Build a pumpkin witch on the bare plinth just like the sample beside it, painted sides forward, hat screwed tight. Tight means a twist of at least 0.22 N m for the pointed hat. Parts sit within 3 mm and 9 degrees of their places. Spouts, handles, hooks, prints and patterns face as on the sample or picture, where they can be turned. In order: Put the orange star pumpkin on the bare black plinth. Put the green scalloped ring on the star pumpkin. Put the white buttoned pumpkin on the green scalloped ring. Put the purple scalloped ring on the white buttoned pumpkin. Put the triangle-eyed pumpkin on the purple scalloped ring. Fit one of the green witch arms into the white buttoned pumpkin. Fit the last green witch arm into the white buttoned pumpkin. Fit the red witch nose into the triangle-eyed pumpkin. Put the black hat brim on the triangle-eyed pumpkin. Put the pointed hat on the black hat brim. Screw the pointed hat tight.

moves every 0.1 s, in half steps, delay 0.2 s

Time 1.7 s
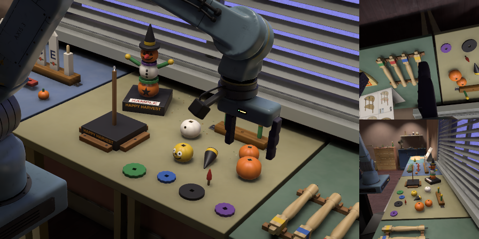C528 R528636483500600499419500559072e454562507

hold
R504504509498510502500
R511510523497524503500
R519520541494542507500
R525528555491560512500
R528534566491568514500
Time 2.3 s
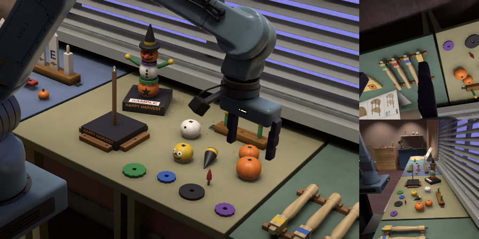C528 R530637486498600498427500568072e455562509

R530536568492572517500
R528538566494572517500
R528540568496570516500
R528542568500570516500
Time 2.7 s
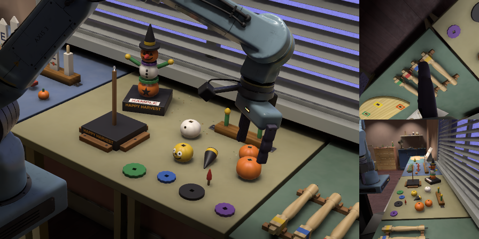C528 R536644500485599496470499595072e466568517

R528542568502572517500
R530544568504572517500
R530544568506572518500
R530544566509572516500
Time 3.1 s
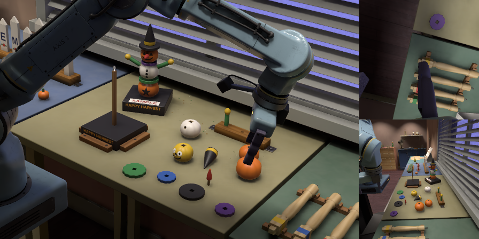C528 R542653515474596507523499597072e478578524

R530544568509572514500
R530544568511572513500
R532546567514572511500
R534546565514572509500
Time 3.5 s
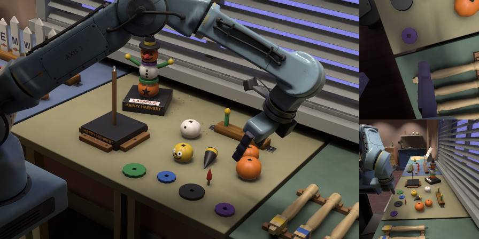C528 R549663530472592528570500571072e486588528

R534546565515572507500
R535548563518572504500
R535550563518572502500
R535548561516572500500
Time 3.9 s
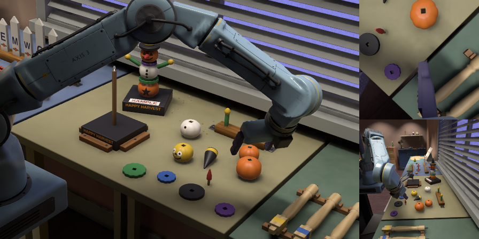C528 R556673544487586549597500525072e490593533

R536550557517574498500
R531546546515564497500
R523536534511548496500
R514520520505530497500
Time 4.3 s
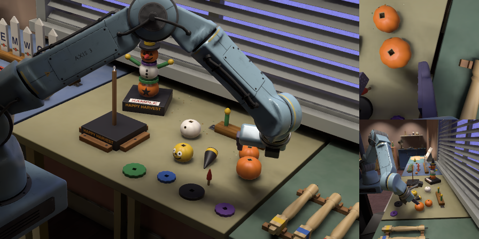C528 R564684557517579559596500472072e490595540

R505508507
R500502500500502498500
hold
hold
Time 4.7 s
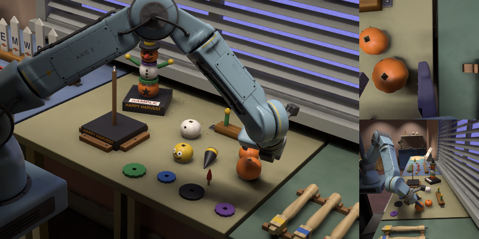C528 R566688561529577557589500455072e490596544

R490504506
R477510513
R472524516
R474538515
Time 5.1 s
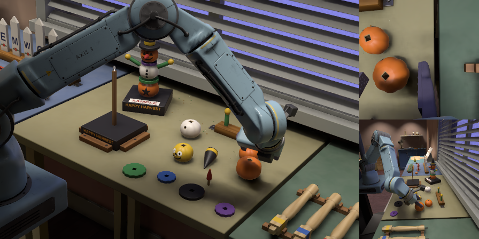C528 R565689561529576558589500455072e490596544

R482550508
R491550504
R496540501
R496526501
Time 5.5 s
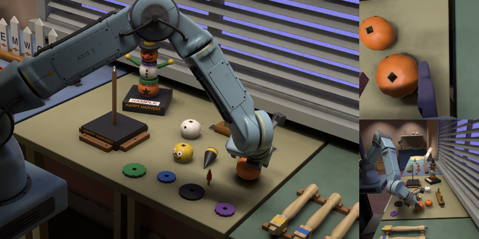C528 R560697564529576558589500455072e490597546

R496512501
hold
R500502500
R500500500500500500460
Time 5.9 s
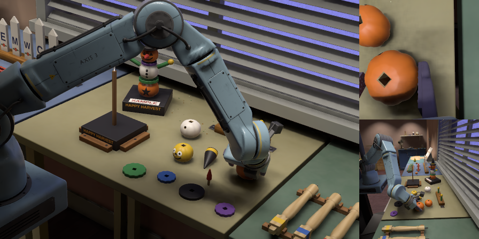C528 R559702564529576558589500455072e492601545

R500500500500500500460
R500500500500500500460
R500500500500500500460
R500500500500500500490
R502500500500500500490
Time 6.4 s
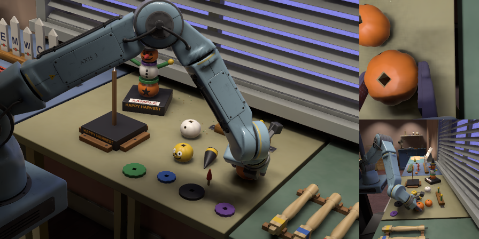C528 R559702564529576558589500455062e492601545

R502500500500500500490
hold
hold
hold
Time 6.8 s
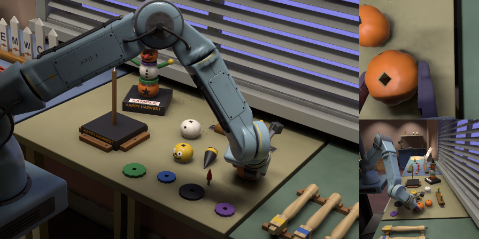C528 R560702564529576558589500455061e492601545

hold
R491480504500494500500
R479458512500484500500
R448438529500462500500
R420434545500440500500
R404432552500430500500
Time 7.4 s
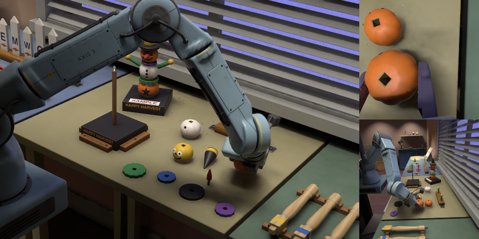C528 R556696566524576560593500463061e491598545

R400436551500428500500
R399442549500430502500
R396442550500428502500
R396442550500428502500
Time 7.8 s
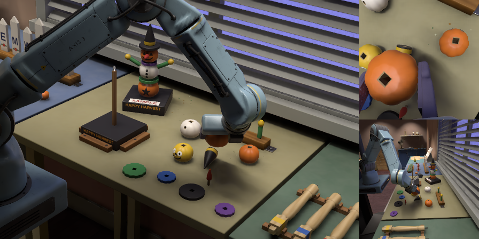C528 R536682577492577564599499513061e483587545

R396442550500428500500
R399444549500428500500
R399446549500428502500
R397446548500428502500
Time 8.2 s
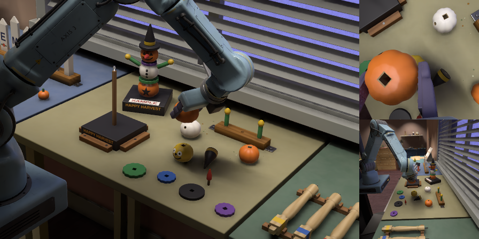C528 R514670588461577551579499561061e474578548

R400448545500428500500
R400448545500428500500
R401450547500428502500
R401452547500430502500
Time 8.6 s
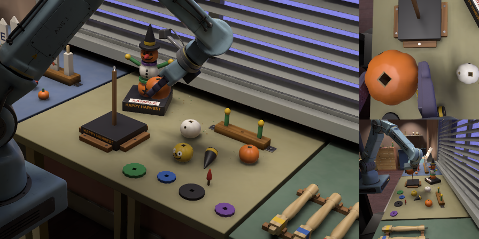C528 R493658598441577524537500593061e465572554

R404454544500432500500
R422464536500444500500
R447476525500460502500
R475488513500480502500
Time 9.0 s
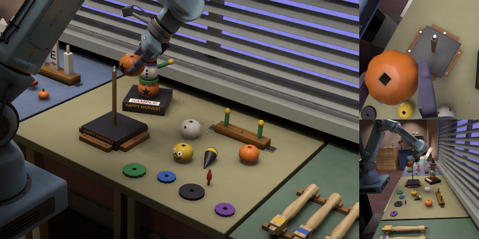C528 R472648607437577492487500599061e456568560

hold
hold
hold
R494500509
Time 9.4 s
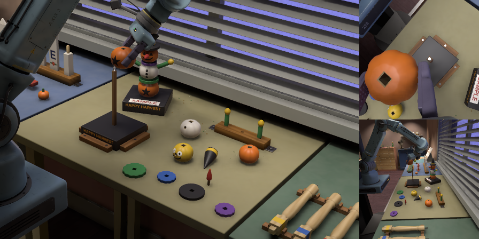C528 R468646610438576483474500597061e453568563

R486500517
R479502530
R476504535
R478506534
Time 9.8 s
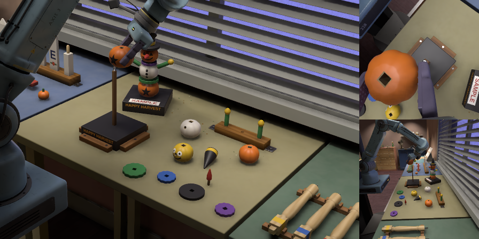C528 R466646612438576483474500597061e453568564

R482508527
R491512514
R497516505
R500520502
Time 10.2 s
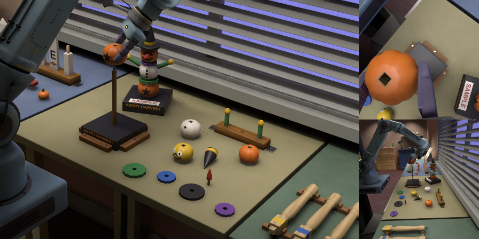C528 R461648619438576483474500597061e452569568

R500522500
R500520500
R500518500
R500516500
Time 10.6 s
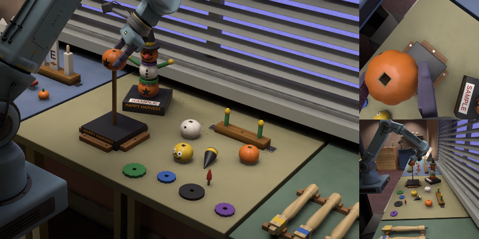C528 R461652619437576483475500597061e453571570

R500510500
R500504500
hold
hold
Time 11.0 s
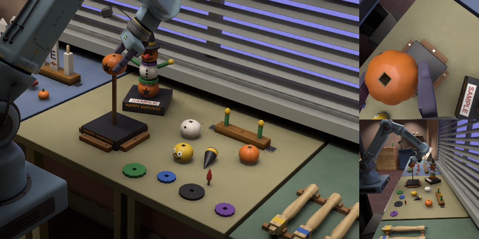C528 R461655619437576483474500597061e454572571

R500516500
R498534500
R500556500
R500572500e527530518
R500580500
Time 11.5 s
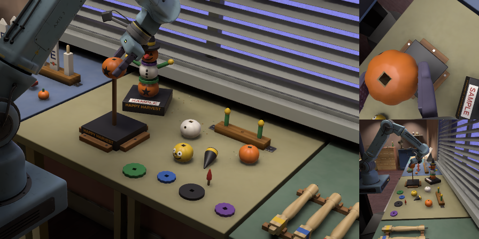C528 R461659619437576483474500597061e455573572

R502580498
R500580500
R500580500
R500574500
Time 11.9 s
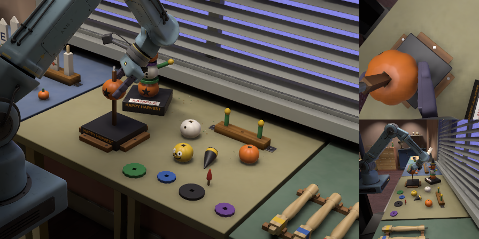C528 R461675619437576483474500597061e461581577

R502564500
R502544500
R500522500500502498510
R500508500
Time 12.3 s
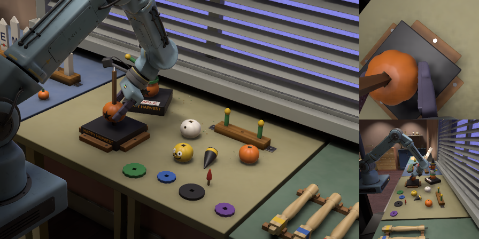C528 R461692619437576483474500597061e466591583

hold
hold
hold
hold
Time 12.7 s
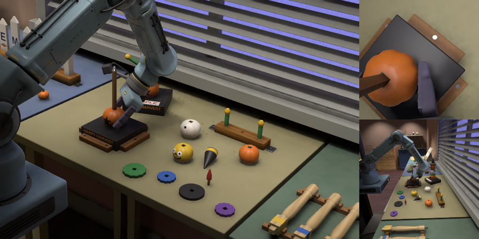C528 R461694619438577484475500597072e466592583

R507490504
R516478510
R535458510500506500500
R549444501500514500500
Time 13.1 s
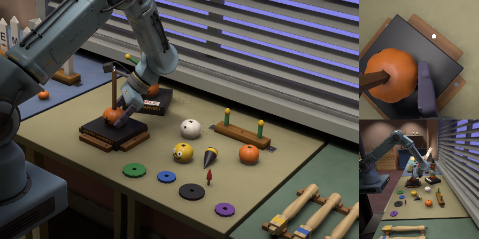C528 R462693620438577484475500597072e466591583

R561440467500534500500
R562448434500556500500
R554466408500566500500
R541484399500566500500
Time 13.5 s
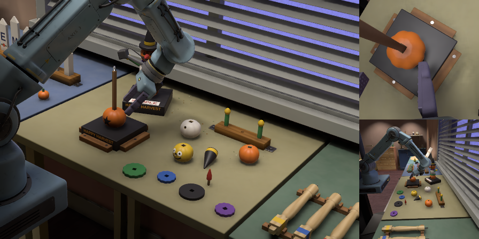C528 R473681616436577496494500600072e467586577

R535500391500566500500
R529514390500566500500
R526534393500566500500
R523548399500564500500
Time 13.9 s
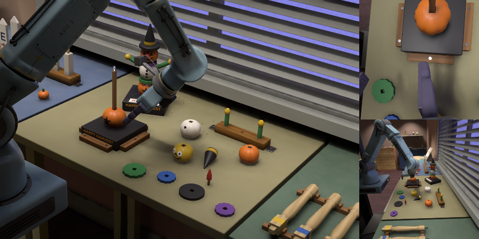C528 R482679594442577527543500591072e468575557

R521558417500558500500
R518558440500546500500
R509538467498528500500
R502514490
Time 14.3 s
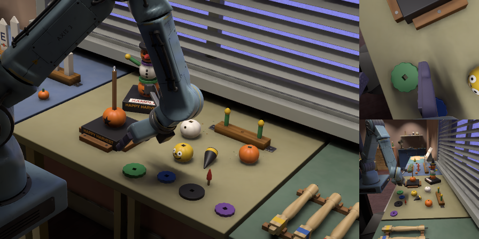C528 R486689574460577550578500563072e472575543

hold
hold
hold
hold
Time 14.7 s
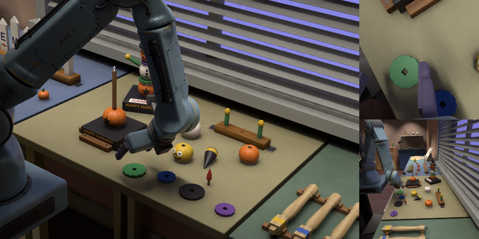C528 R487693572464577553583500556072e475577540

hold
R502498502
hold
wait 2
R498514500
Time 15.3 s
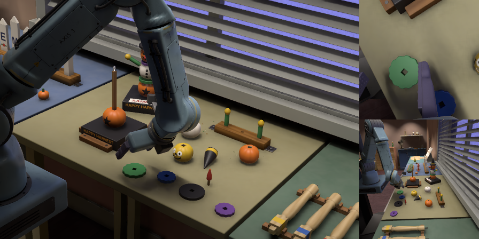C528 R487692572464577553583500556072e475577541

R498530502
R498544500
R498552498500500500495
R497544497
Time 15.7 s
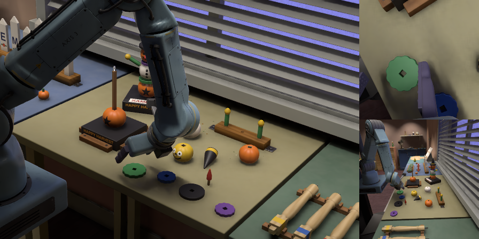C528 R486697572464577553583500556072e477579541

R495526497e519522490
R495510497
hold
hold
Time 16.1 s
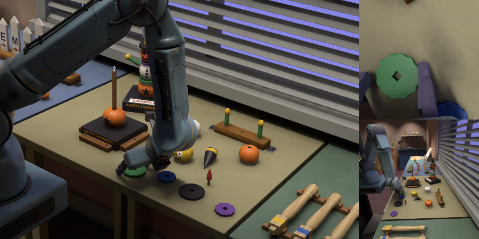C528 R486704571464577553583500556067e483586540

R500500500500500500460
R502500500500500500460
R502500500500500500460
R500500500500500500460
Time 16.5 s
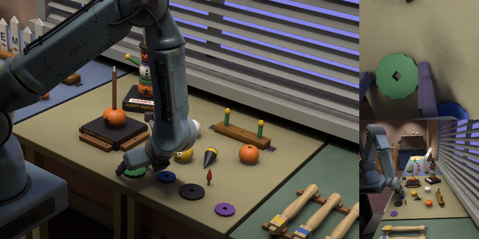C528 R486704571464577553583500556063e484586540

R500500500500500500490
R500500500500500500490
R500500500500500500490
hold
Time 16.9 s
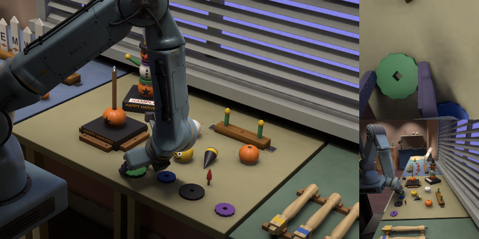C528 R486704571464577553583500556058e484586540

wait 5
R500502500
hold
R500502498
hold
hold
R497476505500502500500
R493446513500504500500
R483416531500510500500
R473402547500516500500
R466394560500518500500
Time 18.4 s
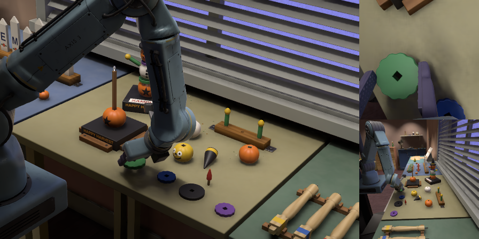C528 R484694574466577554585500553058e476577541

R465396562500518500500
R467398564502518500500
R463398565502518500500
R462404569502518500500
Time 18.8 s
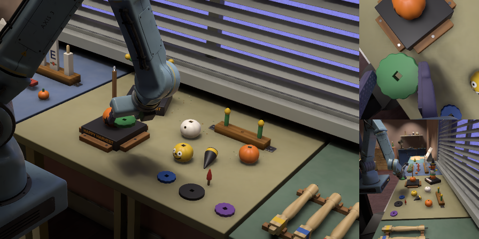C528 R478674586473577557591500542058e458564543

R459410571500518500500
R462424567500516500500
R466442558502512500500
R482470535502508500500
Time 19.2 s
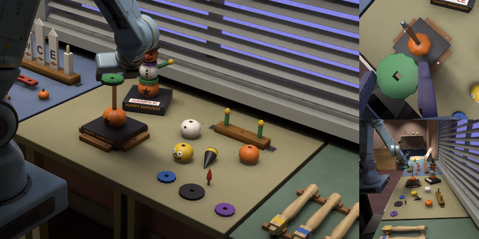C528 R470654601482577561596500529058e435553543

R493490513
hold
hold
R503502507
